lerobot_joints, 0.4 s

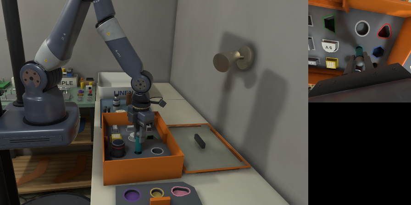R joints 20 39 106 0 36 -45, 410 -131 97, 0 0 -100, 42 -91 0, 25. Torso joints 503. Base. Camera 269 -869 533, 23 90 -36, 97 -22 7
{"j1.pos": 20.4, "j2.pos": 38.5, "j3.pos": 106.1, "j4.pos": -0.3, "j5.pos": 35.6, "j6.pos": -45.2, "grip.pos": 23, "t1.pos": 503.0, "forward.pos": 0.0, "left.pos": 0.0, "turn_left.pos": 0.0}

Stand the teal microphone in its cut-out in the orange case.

{"j1.pos": 20.2, "j2.pos": 38.9, "j3.pos": 106.3, "j4.pos": -0.3, "j5.pos": 35.0, "j6.pos": -44.9, "grip.pos": 13, "t1.pos": 503.0, "forward.pos": 0.0, "left.pos": 0.0, "turn_left.pos": 0.0}
